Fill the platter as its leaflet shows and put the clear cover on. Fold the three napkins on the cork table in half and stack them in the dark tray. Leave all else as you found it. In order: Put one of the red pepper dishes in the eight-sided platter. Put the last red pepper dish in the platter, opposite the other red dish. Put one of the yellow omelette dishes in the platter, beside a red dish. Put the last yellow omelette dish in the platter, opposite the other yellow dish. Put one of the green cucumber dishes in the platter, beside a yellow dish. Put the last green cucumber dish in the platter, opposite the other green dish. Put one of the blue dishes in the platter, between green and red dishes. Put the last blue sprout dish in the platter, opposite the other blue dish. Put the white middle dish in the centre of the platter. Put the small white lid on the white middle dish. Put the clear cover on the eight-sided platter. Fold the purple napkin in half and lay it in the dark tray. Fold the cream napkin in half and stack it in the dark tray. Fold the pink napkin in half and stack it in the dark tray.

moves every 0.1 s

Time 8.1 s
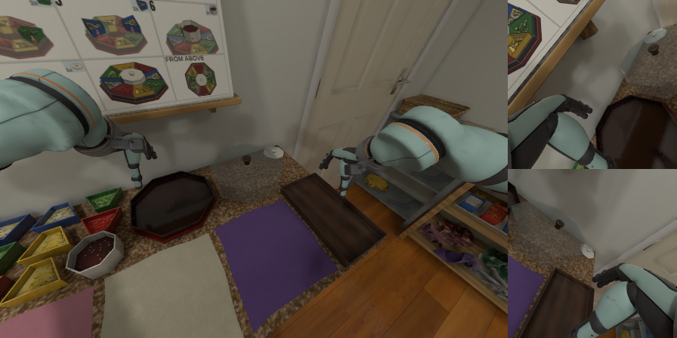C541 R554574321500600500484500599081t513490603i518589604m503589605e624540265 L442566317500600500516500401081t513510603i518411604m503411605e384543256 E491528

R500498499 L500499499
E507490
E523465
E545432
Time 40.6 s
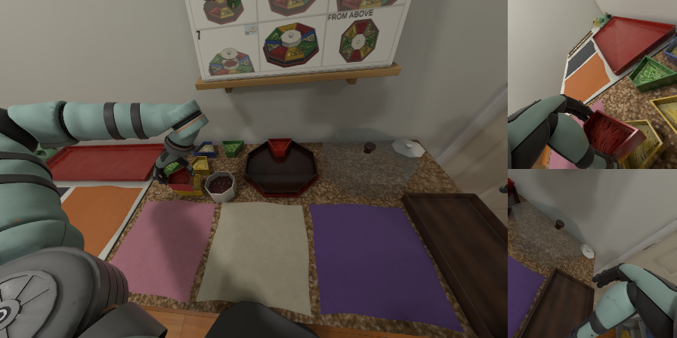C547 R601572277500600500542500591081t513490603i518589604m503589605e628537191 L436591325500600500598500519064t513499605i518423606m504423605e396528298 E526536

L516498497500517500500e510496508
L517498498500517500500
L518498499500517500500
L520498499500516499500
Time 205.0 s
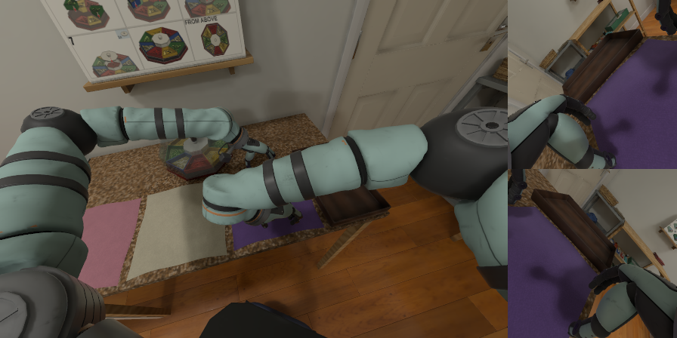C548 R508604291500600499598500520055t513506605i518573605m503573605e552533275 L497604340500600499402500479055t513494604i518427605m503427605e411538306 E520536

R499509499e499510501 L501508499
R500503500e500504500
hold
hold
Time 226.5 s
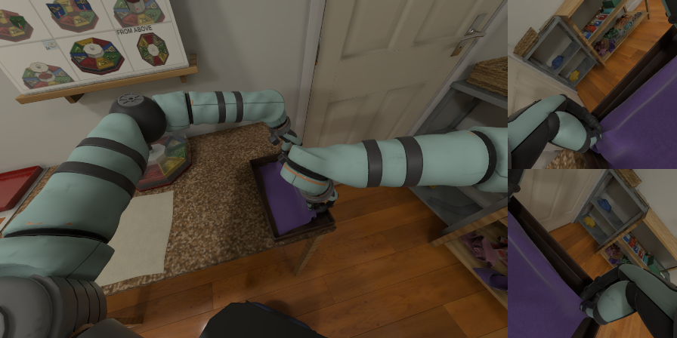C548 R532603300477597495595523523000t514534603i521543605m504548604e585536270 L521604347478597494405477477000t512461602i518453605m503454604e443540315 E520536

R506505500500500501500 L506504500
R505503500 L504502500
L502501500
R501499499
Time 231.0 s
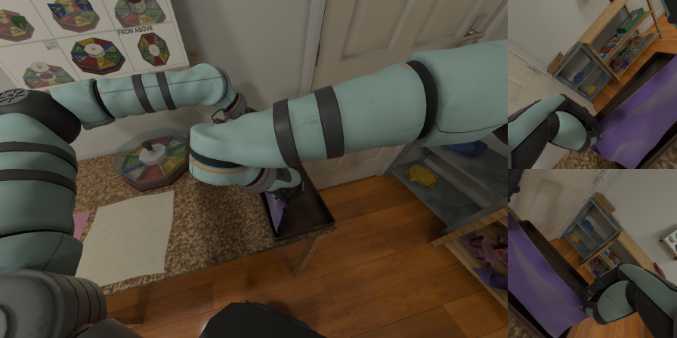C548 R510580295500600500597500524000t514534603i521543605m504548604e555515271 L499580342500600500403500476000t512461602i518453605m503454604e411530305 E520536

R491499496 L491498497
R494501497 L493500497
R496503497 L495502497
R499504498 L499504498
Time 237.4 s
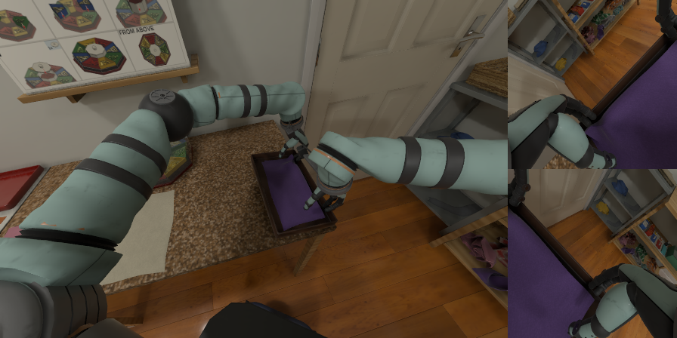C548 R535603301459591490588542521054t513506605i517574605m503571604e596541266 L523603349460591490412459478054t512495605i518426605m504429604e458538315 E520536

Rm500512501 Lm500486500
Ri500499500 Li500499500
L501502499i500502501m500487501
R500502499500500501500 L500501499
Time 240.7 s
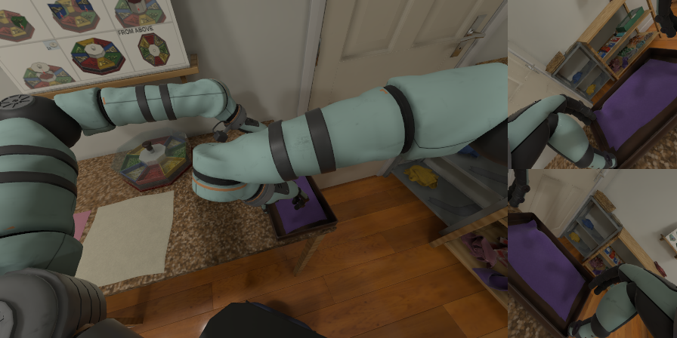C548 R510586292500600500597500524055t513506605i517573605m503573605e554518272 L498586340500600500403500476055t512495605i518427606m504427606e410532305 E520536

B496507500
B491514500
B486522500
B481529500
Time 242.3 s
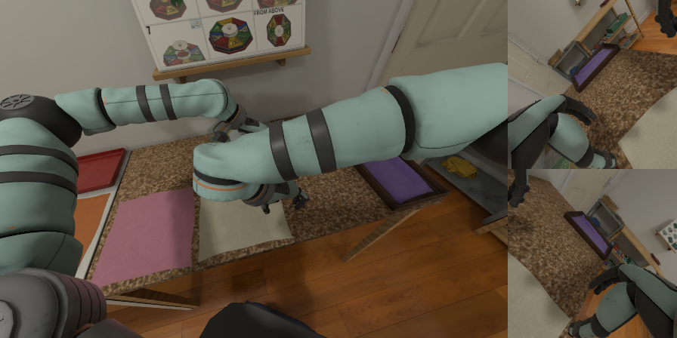C548 R510586293500600500597500523055t513506605i517573605m503573605e555519272 L498586340500600500403500476055t512495605i518427606m504427606e410532305 E520536

B473542501
B477537500
B481530500
B485523500
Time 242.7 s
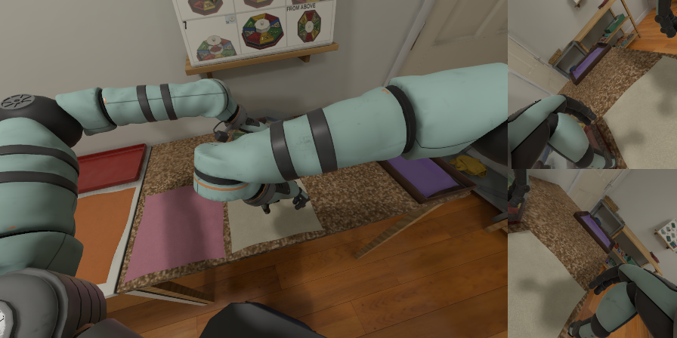C548 R510586293500600500597500523055t513506605i517573605m503573605e556519272 L499586340501600500403501476055t512495605i518427606m504427606e411532305 E520536

B490516500
B495508500
hold
hold
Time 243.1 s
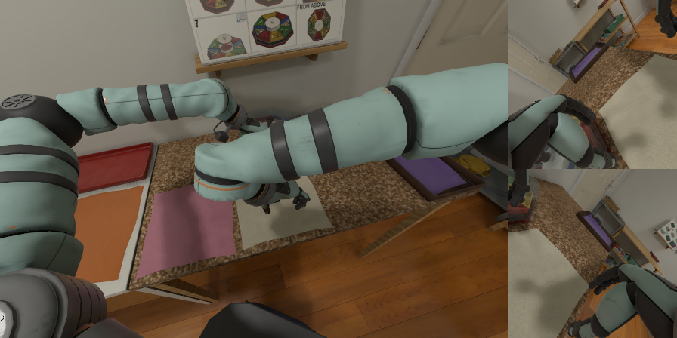C548 R510586293500600500597500523055t513506605i517573605m503573605e556519272 L499586340501600500403501476055t512495605i518427606m504427606e411532305 E520536

hold
hold
Lt500501500i500499500
R500501498t500501500m500499500 L500501498t500497500i500503500m500504500
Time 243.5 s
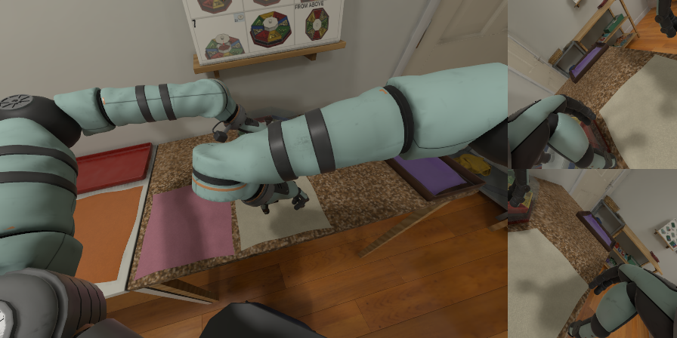C548 R509586292500600500597500524055t513506605i517573605m503573605e554518272 L498586340501600500403500476055t512495605i518427606m504427606e410532305 E520536

R502504499t500506500i500497500m500498500 L502504498
R502509499t500502500i500499500m500498500 L503509499
R502514499t500503500i500498500 L502514499500501500500t500497500i500503500
R501519499500501499500t500510499i500493499m500495499 L502519498500501499500t500497500i500502500m500502500
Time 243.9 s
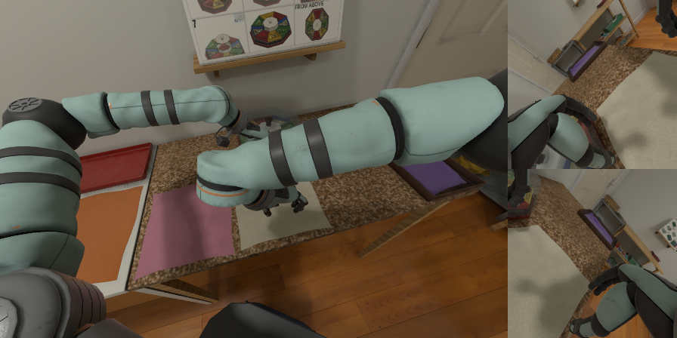C548 R510590293500600500597500523050t513509605i517571605m503571605e554522273 L499591340500600500403500477049t513492605i518430606m504431606e410534306 E520536

R501522498t500501500i500499500m500499500 L502522498t500500499i500500499m500501500
R501523498501501500500t500509499i500495500m500496500 L502523497501501499500t500497499i500502499m500502499
R502523498501501500500t500496500i500501500m500500501 L503523497501501499500t500500499i500501500m500500499
R502520498 L503520498t500500501m500499500
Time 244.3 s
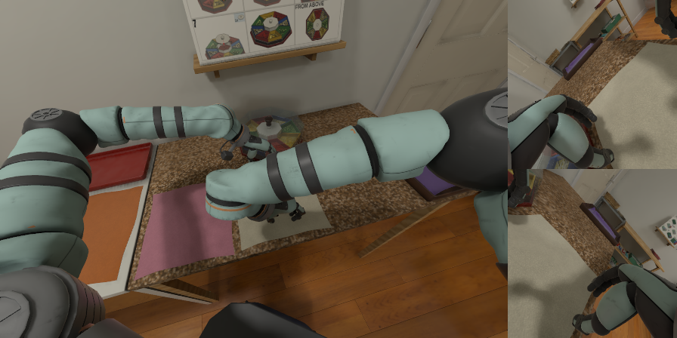C548 R510601292501600501598499522039t513515604i517567605m503568605e553529275 L500601340502600500403502478044t513489604i518432605m504432605e411540307 E520536

R501517498m500501500 L502516498t500501500i500499500
R501513498 L501513498
R501509499e500512502 L501510499500500499500
R501508499e500512502 L501508499
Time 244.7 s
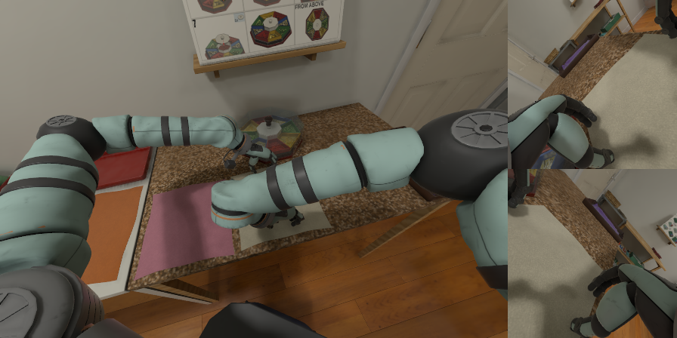C548 R511608292501600501598499522046t513510604i517568605m503568605e552534276 L500608340503600500403503478046t513490604i518431605m504431605e412544307 E520536

R501507499 L501506498
R501505499 L501505498
R501504498 L501505498
R500504498 L500504499
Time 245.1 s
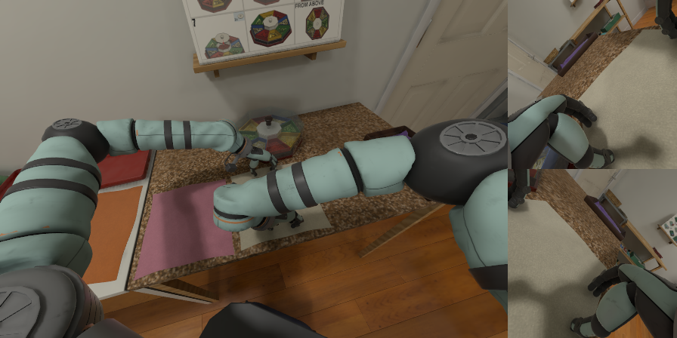C548 R511611292501600501598499522046t513510604i517568605m503568605e552537276 L500611339503600500403503478046t513490604i518431605m504431605e412545308 E520536

R500503499 L500502499
L501501498
R501500499 Lt500500501
L500501499
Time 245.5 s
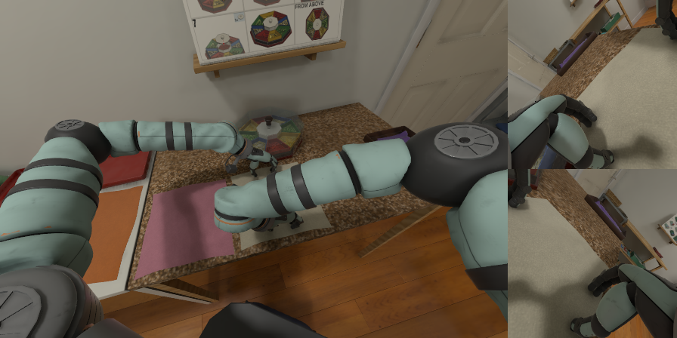C548 R511612292501600501598499522046t513510604i517568605m503568605e552537276 L500612340503600500403503478047t512490604i518431605m504431605e413546308 E520536

hold
hold
R500500499500501499500t500506500i500495500m500495500 Lt501495500i500505500m500505500
hold
R500500499500500500500i500495500m500495500 Li500505500m500505500
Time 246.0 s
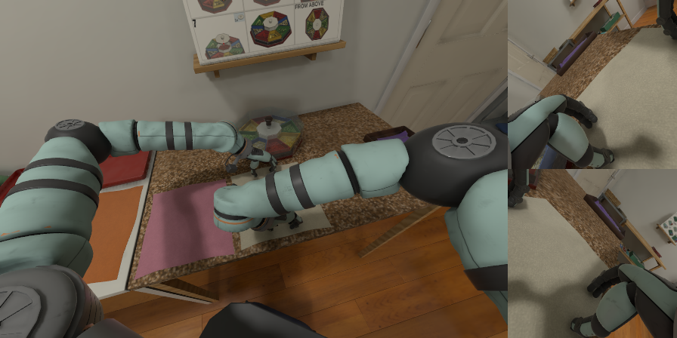C548 R510612292502600501598498521041t513511604i517565605m503565605e552538277 L500612340503600500402503478042t512489605i518435605m504435605e413546308 E520536

Ri500496500m500495500 Li500505500m500505500
Rt500505500i500496500m500495500 Lt500495500i500504500m500505500
Ri500496500m500495500 Li500504500m500505500
Ri500496500m500495500 Li500504500m500505500
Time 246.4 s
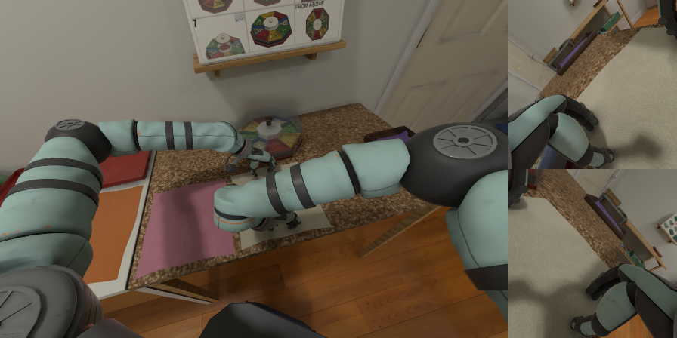C548 R510612292501600501598499521036t513512604i517560605m504560605e552538277 L500612340502600500403502478036t512489605i518440605m504440605e413546308 E520536

Rt500501500i500496500m500495500 Li500504500m500505500
Ri500496500m500495500 Lt501494500i500504500m500505500
Ri500496500m500495500 Li500504500m500505500
Ri500496500m500495500 Lt501498500i500504500m500505500
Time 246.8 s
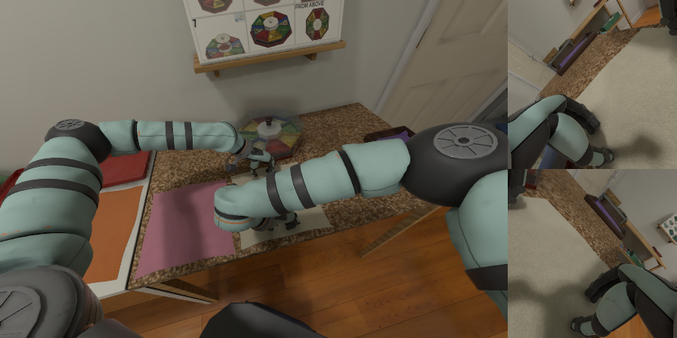C548 R511612292501600501598499521032t513511605i517555605m504556606e552538277 L500612340502600500403502478031t512489605i518444605m504446605e413546308 E520536

Ri500496500m500494500 Li500504500m500505500
Ri500496500m500499499 Li500504500m500505500
R500501499i500496500 Li500504500m500505500
Ri500495500 Li500505500m500505500
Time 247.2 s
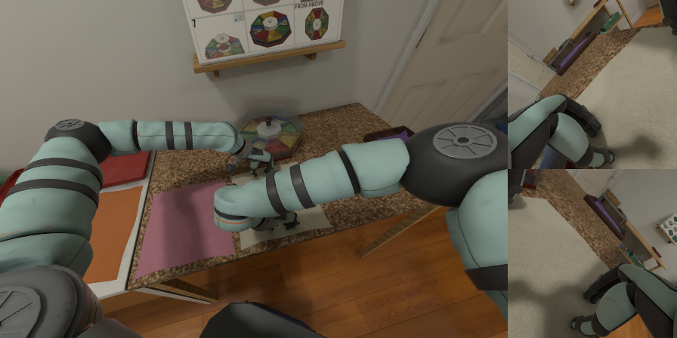C548 R511612292502600501598498521027t513512604i517551605m504554605e552537277 L500612340502600500402502478026t512489605i518449605m504452606e413546308 E520536

Ri500495500 Li500505500m500506500
Ri500495500 Li500505500m500506500
Ri500495500 Li500505500m500506500
Ri500494499 Li500505500m500501499
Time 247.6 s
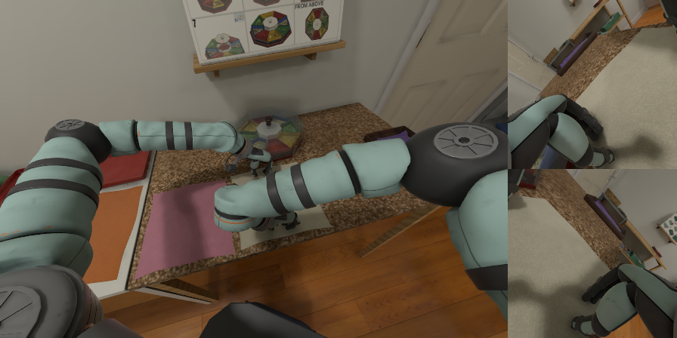C548 R511612292501600501598499521026t513512604i517547606m504554605e552537277 L500612340503600500402503478021t512489605i518454605m504457606e413546308 E520536

Ri500493499 Li500505499
Rt500507499i500496498 Li500506498
Rt501515498i499491496m500497499 Lt501488499m500504499
Rt502522496i499489495m500494498 Lt501481497i499507497m500507498
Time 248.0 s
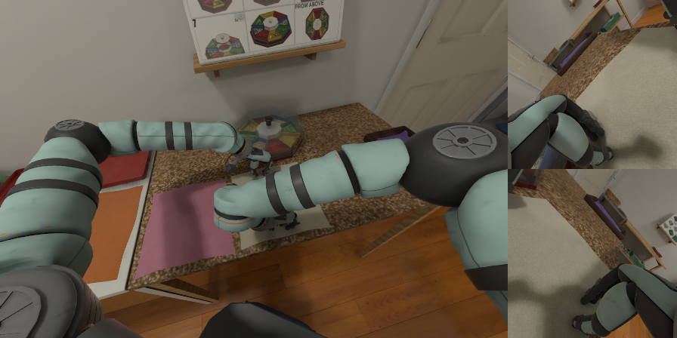C548 R510612292501600501598498521019t513515604i517540604m504553605e552538277 L500612340503600500403503478014t513486605i518461604m504458605e413546308 E520536

Rt502523495i499490496m500494498 Lt500493500i500498501m500501500
Rt500499501i501505503m500501501 Lt500493499i500497501m500499500
Rt499499502i500503502m500499502 Lt501487497i500503499m500502499
Rt499500502 Lt501479494i499510495m500506497
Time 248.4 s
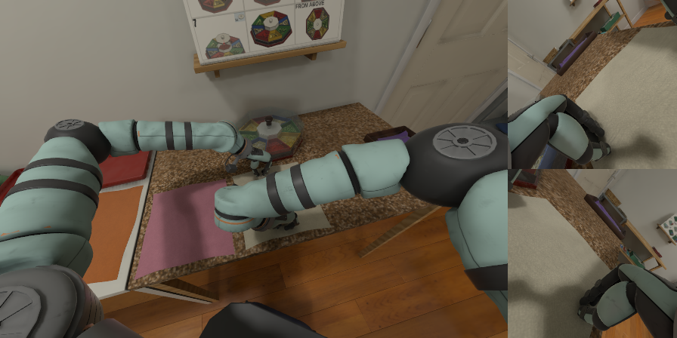C548 R511612292501600501598498521004t513527603i518538604m504550604e552538276 L500612340503600500403503478008t513481605i517461604m504461604e413546308 E520536

Rt499502501m500497501 Lt500497500i500499500m500501501
Rt499504501m500496501 Lt500498500i500497501m500498501
Rt500505500m500495500 Lt501491498i500503499m501500500
Rt500498500i500513501m500505499 Lt500500502i501485502m500484502
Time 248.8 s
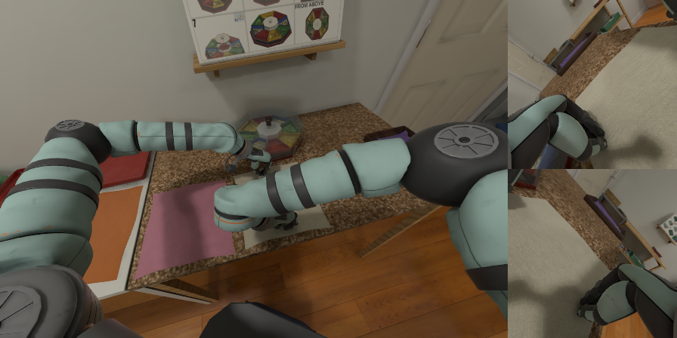C548 R511612292502600501598498521002t513528605i517539604m503548606e552537276 L500612340503600500403503478000t513473603i517463604m504463604e412546308 E520536

R500500499t500490499i501518501m500513498 L501499499t500507502i501479502m500479502
R500499499t499482499i500523501m500521498 L501498499t500516501i500473502m499477501
R501497499t499475498i500522500m500519500 L501497499t500524500i500478500m500480500
R500495499t500474498i500518500m500514501 L500496499t500528499i500483500m500482500
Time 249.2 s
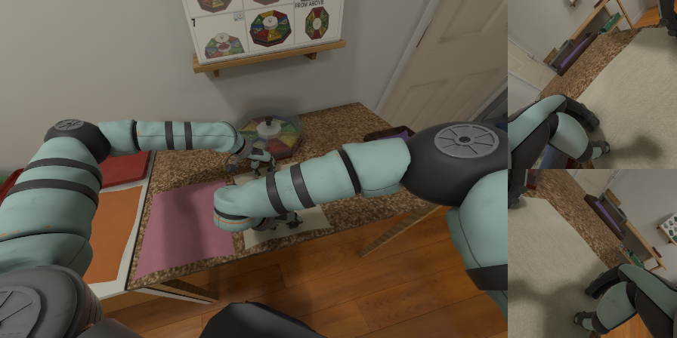C548 R511611292501600501598498521037t512514604i518562606m503566604e552537276 L500611339503600500403503478033t513483605i518437606m504439605e412546308 E520536

R500493498t500487499m500507501 L500494499t500523498m500488500e503496501
R501494498t500499501 L501494498500500501500t500505500m500494500
R503496499500500501500t500505501 L502495499500500502500t500495501
R503497500 L503497500500500502500t500492501
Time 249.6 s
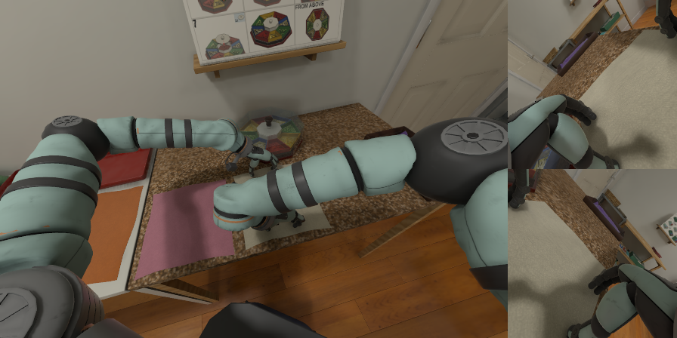C548 R511610292501600501598499521057t512503604i518572606m503573605e553536276 L501610340502600500402502478060t513500604i518427606m504427605e413544308 E520536

R503498500500500501500 Lt500494500
L501498499500500501500
hold
hold
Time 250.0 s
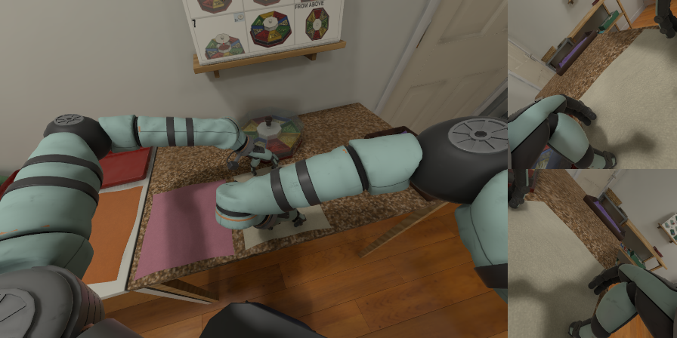C548 R511610292500600501598500521054t513506604i518573606m503573605e554536276 L501610340500600500402500478054t513494604i518427606m504427605e414543308 E520536

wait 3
L501499499
R501500499 L501500499
R501501499 L501501499
R501502499 L501502499
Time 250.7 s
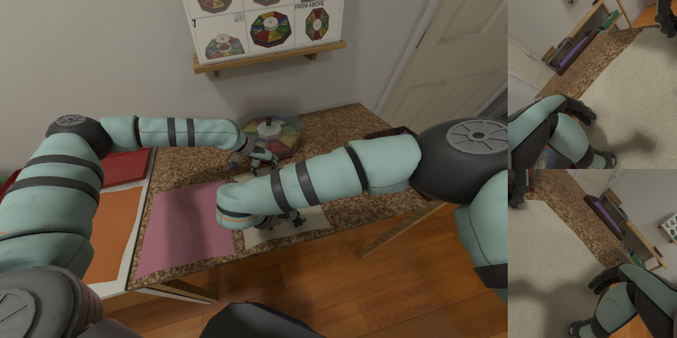C548 R512610292500600501598500521054t513506604i518573606m503573605e554536276 L501611340500600500402500478054t513494604i518427606m504427605e414544309 E520536

R501503499 L501503499
R501503499 L501503498
R501502499 L501502498500501500500
R502502498 L501501499
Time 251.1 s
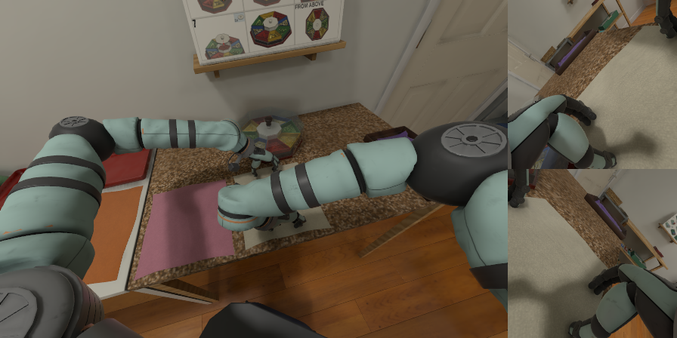C548 R512612292500600501598500521054t513506604i518573606m503573605e554537276 L501612340501600500402501479054t513494604i518427606m503428605e415545309 E520536

L501501499
R501501499
Li500500499
hold
Rt500500501
hold
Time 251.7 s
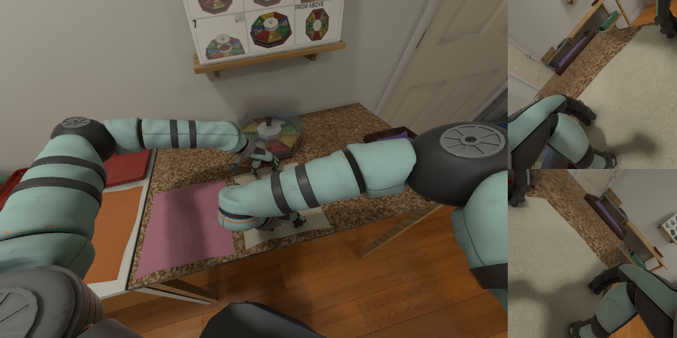C548 R512612293501600501598499521054t512506604i518573606m504572605e554537277 L502612341501600500402501479054t513494604i518427605m503428605e415545309 E520536

Rt500504501i500498500m500497501 Lt500497500i500504500m500503500
Rt500504500i500496500m500495501 Lt500495500i500506500m500505500
Rt500503500i500496500 L500501498i500506500
Ri500495500m500495500 Lt500494500i500505500m500505500
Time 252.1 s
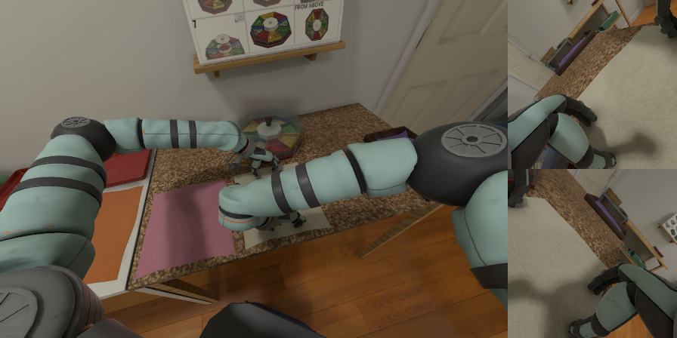C548 R512612293500600501598499521051t512507605i518569606m504571605e554537277 L502612341501600500402501479050t513493604i518432605m503429605e415545309 E520536

Rt500503500i500495500m499500500 Li500505500
Ri500495500 Li500505500m500505500
Ri500495500 Lt500495500i500504500
Rt500504500i500494500 Lt500495500i500504500m501500500
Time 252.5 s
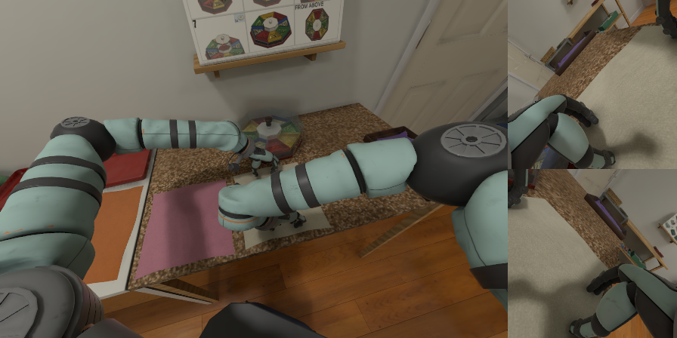C548 R512612293500600501598500521048t512508605i518564606m503572605e554537277 L502612341501600500402501479045t512492604i518438605m503430605e415545309 E520536

Ri500494500 Lt500494500i500504500
Li500504500
Rt500504500i500498500 Li500504500
Li500504500
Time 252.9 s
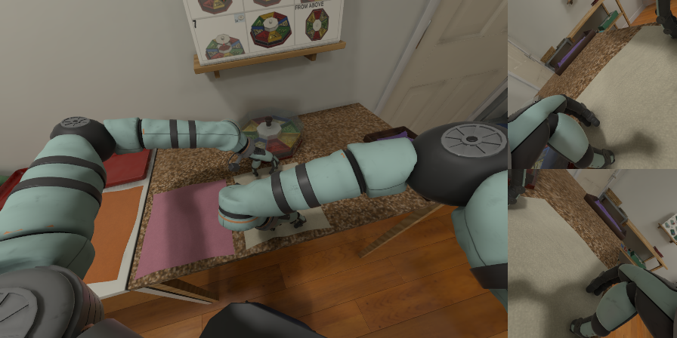C548 R512612293501600501598499521046t512509605i518564606m503572605e554537277 L501612341500600500402500479042t512491604i518443605m504429605e415545309 E520536

Rt500504500m501500500 Lt500499500i500504500
Li500504500
Rt500505500 Li500504500
Li500504500
Li500505500
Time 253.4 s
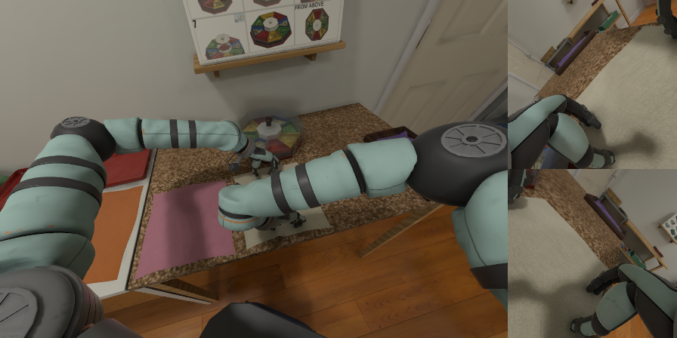C548 R512612293500600501598499521045t512510605i518564606m504572605e554537277 L502612341501600500402501479040t512491604i518447606m504430605e415545309 E520536

L500502499i500505500m500499500
Lt500494500i500503499m499501500
Lt501482497i499511496m500506499
Rt501510499i499491498m500497500 Lt502471493i499518492m500511498
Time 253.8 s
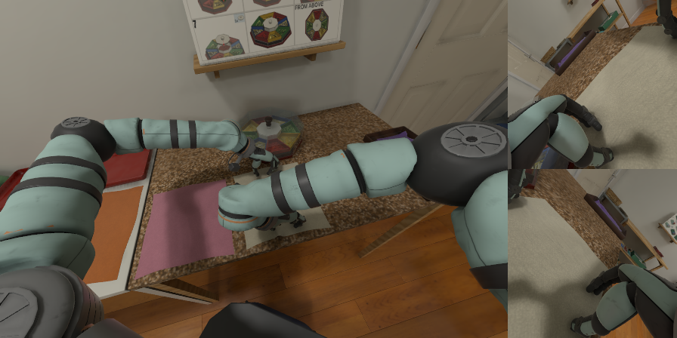C548 R512612293500600501598499521045t512511605i518564606m504572605e554537277 L501612341500600500402500479029t512485604i517455604m504433605e415545309 E520536

Rt502522496i499483496m500492499 Lt503465489i499520490m500512497
Rt503534490i499476493m500487498 Lt503472490i499515493m500511498
Rt503532488i499481493m500486497 Lm500509499
Rt502521491i499486495m500486497 Lt504478491i499514494m500507499
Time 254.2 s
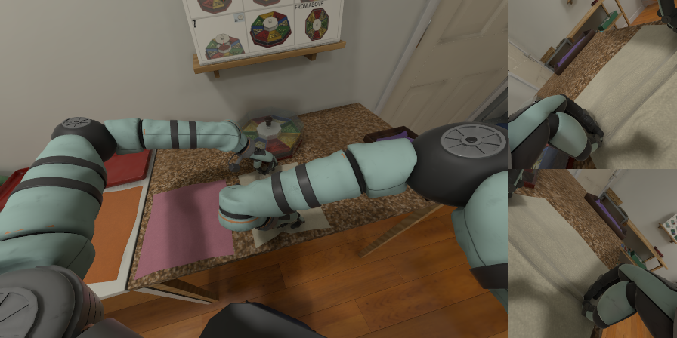C548 R512612293500600501598500521007t514535600i517545601m504562604e554538276 L502613340500600500402500479000t512466600i517464600m504444603e415546309 E520536

Ri500487495m500489498 Lt504483492i499514494m500507499
Rt503514494i501486494 Lt505484493i498514494m500507499
Rt503515493i499484493m500495500 Lt506485493i498514493m500506499
Rt503511495i497488495m500495500 Lt506486493i498513492m500506499
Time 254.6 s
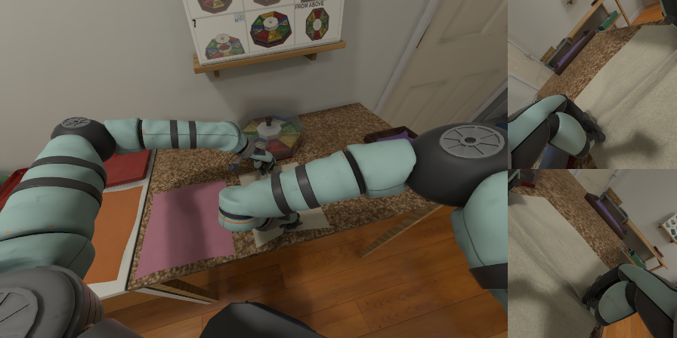C548 R512613292500600501598500521000t511543597i518540601m504551602e554538276 L501613340500600500402500479000t509460599i516469601m504449603e415545309 E520536

Rt504511495i498487495m500495500 Lt506484492m500508498
Rt502489507i500507504m500502503
Rt502490507i500505504m500500503 Lt507483492
Rt503493506i500503503m500499502 Lt507482491m501508497
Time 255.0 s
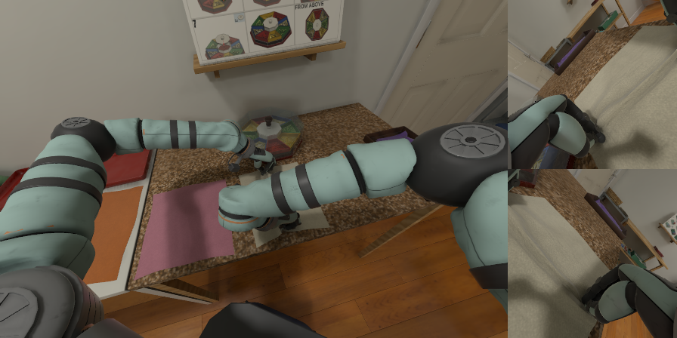C548 R512612293500600501598500521000t510538602i518542604m504550604e554538276 L501613340501600500402500479000t509460599i516470600m503449603e415545309 E520536

Rt503498503m500498501
Rt503500502i500497500m500496501
Rt503501501m500496500
Rt503502501i500496499m499500500
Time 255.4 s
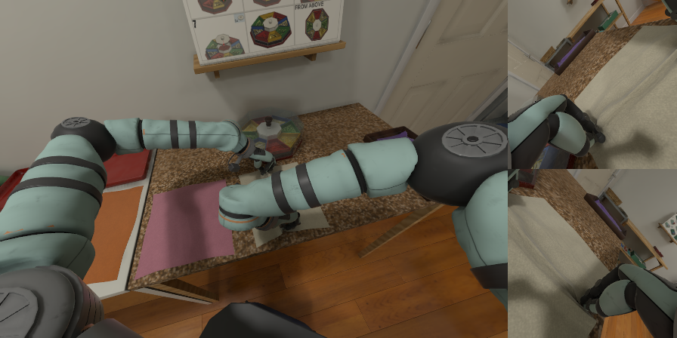C548 R512612293500600501598500521000t510539604i518542605m504548606e554537276 L501613341500600500402500479000t509460599i516471600m504449603e415545309 E520536

Rt504510496i499492497m500496498
Rt506522489i498484492m500491496
Rt507533481i496478487m501486494
Rt507529484
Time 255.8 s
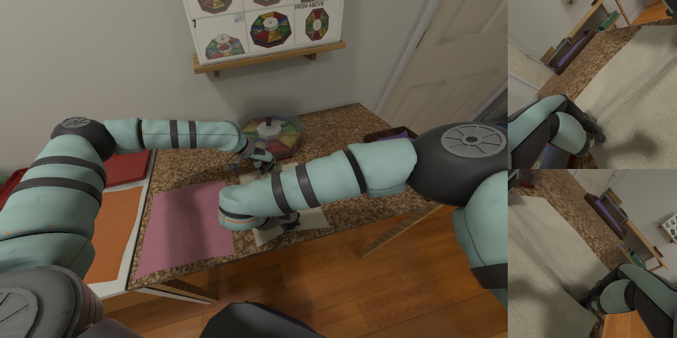C548 R512612293500600501598500521000t510546602i517536603m503547605e554537276 L501613341500600500402500479000t509460599i516471600m504449603e415545309 E520536

hold
Ri497483490
hold
Rt507526484
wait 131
Li498510493
hold
hold
hold
hold
hold
hold
hold
hold
hold
hold
hold
hold
hold
hold
hold
hold
hold
hold
hold
hold
hold
hold
hold
hold
hold
hold
hold
hold
hold
hold
hold
hold
hold
hold
hold
hold
hold
hold
hold
hold
hold
hold
hold
hold
hold
hold
hold
hold
hold
hold
hold
hold
hold
hold
hold
hold
hold
hold
hold
hold
hold
hold
hold
hold
R500500499 L501499499
R500499499 L501498499
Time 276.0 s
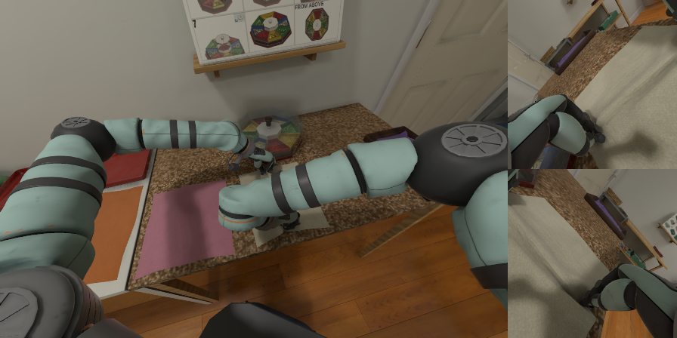C548 R512612292500600500598500521000t510546602i518536603m504547605e554537276 L501612341500600500402500479000t509459599i516471600m504449604e415545309 E520536

R500497499 L501496498
R500495499 L500494498
R500493499 L500493498
R500492498 L501492498
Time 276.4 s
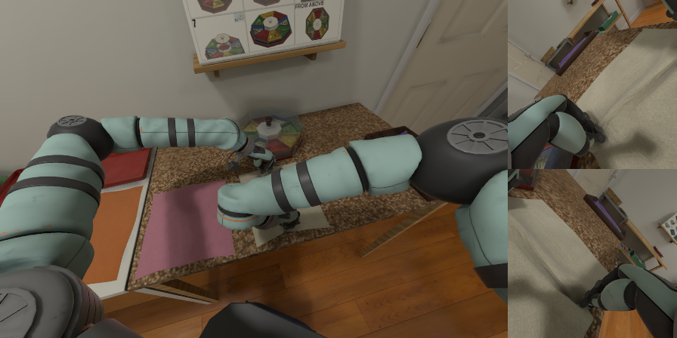C548 R512610292500600501598500521000t510546602i517536603m504547605e554536276 L501610340500600500402500479000t509459599i516471600m504450604e414544309 E520536

R501492498 L501492499
R501493499 L501492499
R501494499t503502498i499499500m500495498 L501493499
R501495499 L500494499
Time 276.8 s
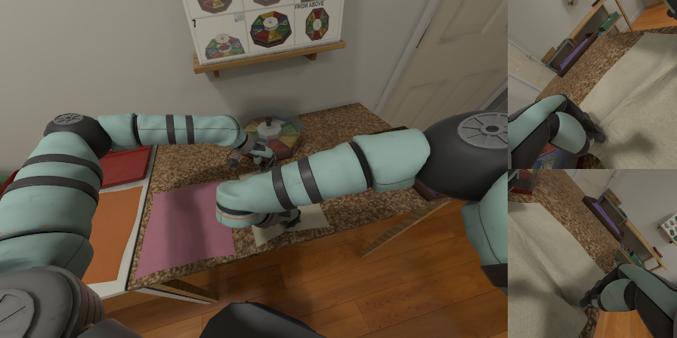C548 R512608292500600501598500521000t510544602i517537604m504547606e554534276 L501608340500600500402500479000t509459599i516471600m504450604e414543309 E520536

R500496499t503499499i500501500m500496498
R500497499t506519489i499487493m501489495 L501497498
Rt507522487i498485491m501488494
Rt507523486
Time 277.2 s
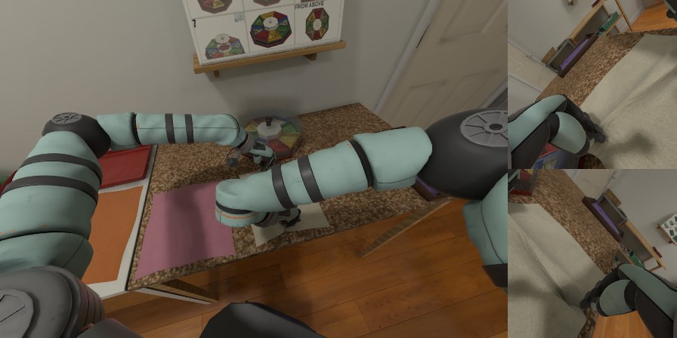C548 R512607292500600501598500521000t510544602i517533602m505547606e554533276 L502607340500600500402500479000t509459599i516471600m504450604e414543308 E520536

Rt507524485i498487492m500487493 L500499499
hold
Rt507526482i498486491m498486492e503506501
Rt507528480i498484489m496484491e507516502
